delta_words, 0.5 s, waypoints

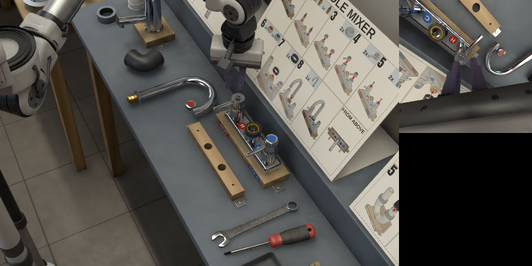R 82 940 924, -1 100 0, -99 -1 15, 18. Base. Camera 1108, 0 77 64, 100 0 0

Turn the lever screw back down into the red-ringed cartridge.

R right 13 down 22 away 6 ccw 29 B500500500
